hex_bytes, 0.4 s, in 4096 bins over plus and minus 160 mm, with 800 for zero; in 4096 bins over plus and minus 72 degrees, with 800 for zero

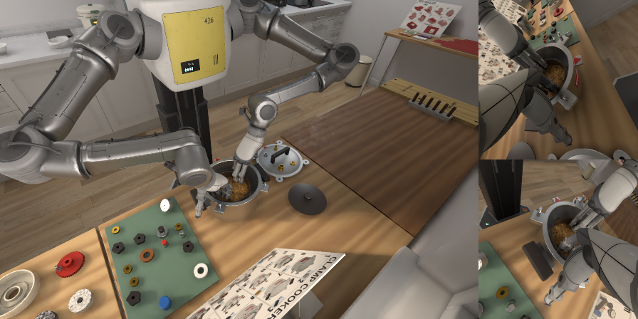R -84 606 406, -15 97 -20, 56 25 79, 104, tips 9 -10 133, 25 109 136, 7 112 135, -11 113 132. L 35 609 572, 12 98 17, 58 -21 79, 104, tips 9 10 133, 24 -107 136, 6 -113 135, -11 -113 131. Base. Camera 703, 1 71 71, 100 -2 0

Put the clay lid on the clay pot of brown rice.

80278D6467CE8017FF0008008008008008008008008008008008008007F986763682B800801004800800800800800800800800800800800800800800800
